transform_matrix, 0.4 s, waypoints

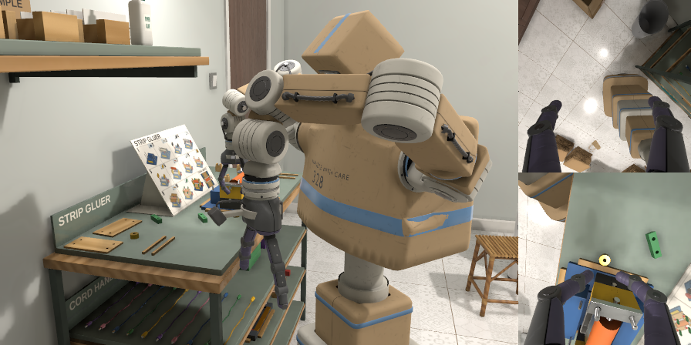R 124 -560 914, 0 1 -100, 89 -46 0, 33, tips 0 -25 146, 0 25 146. L 391 219 995, 0 0 -100, 0 -100 0, 126, tips 0 75 146, 0 -74 147. Base. Camera 689 853 1354, -41 -88 -24, -91 42 -1
right matrix: 0.457 0.889 -0.002 0.124 0.889 -0.457 0.005 -0.560 0.004 -0.004 -1.000 0.914; gripper: 0.033; thumb: 0.000 -0.025 0.146; index: 0.000 0.025 0.146
left matrix: 1.000 0.000 -0.002 0.391 0.000 -1.000 0.000 0.219 -0.002 0.000 -1.000 0.995; gripper: 0.126; thumb: 0.000 0.075 0.146; index: 0.000 -0.074 0.147
base: 0.000 0.000 0.000

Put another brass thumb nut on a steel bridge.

right matrix: 0.456 0.890 0.000 0.124 0.890 -0.456 0.005 -0.559 0.004 -0.002 -1.000 0.909; thumb: 0.000 -0.024 0.146; index: 0.000 0.024 0.146
left matrix: 1.000 0.001 -0.002 0.391 0.001 -1.000 0.001 0.219 -0.002 -0.001 -1.000 0.995
